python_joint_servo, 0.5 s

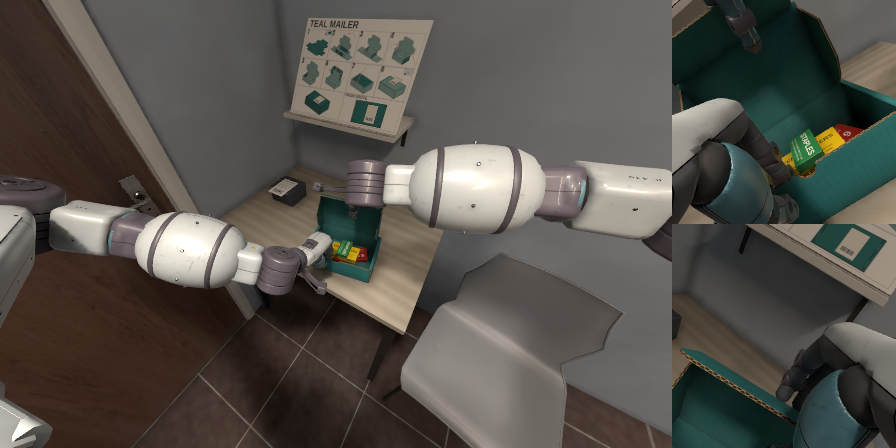R joints 114 22 -100 111 35 -77 98, 725 127 997, 22 11 -97, 97 4 23, 47, tips 21 24 153, 30 92 155, 6 92 155. L joints 98 62 -110 131 -1 -63 97, 616 192 842, 32 -3 -95, -94 8 -32, 0, tips 21 -48 153, 32 -65 156, 5 -65 153. Torso joints 462. Base. Head 18 44. Camera 203 25 1425, 69 22 -69, 30 -95 0
right.servo_j([1.997, 0.385, -1.741, 1.934, 0.603, -1.344, 1.717])
right.gripper.move(0.047)
right.move_thumb(0.021, 0.024, 0.153)
right.move_index(0.030, 0.092, 0.155)
right.move_middle(0.006, 0.092, 0.155)
left.servo_j([1.718, 1.084, -1.922, 2.282, -0.018, -1.096, 1.694])
left.gripper.move(0.000)
left.move_thumb(0.021, -0.048, 0.153)
left.move_index(0.032, -0.065, 0.156)
left.move_middle(0.005, -0.065, 0.153)
torso.move(0.462)
base.move(0.000, 0.000, 0.000)
head.move(0.306, 0.764)

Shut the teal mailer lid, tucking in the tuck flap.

right.servo_j([2.005, 0.362, -1.682, 1.769, 1.003, -1.272, 1.477])
right.gripper.move(0.048)
right.move_thumb(0.022, 0.025, 0.154)
left.servo_j([1.710, 1.080, -1.924, 2.274, -0.035, -1.093, 1.699])
left.move_thumb(0.024, -0.078, 0.140)
left.move_index(0.028, -0.046, 0.147)
left.move_middle(0.006, -0.055, 0.148)
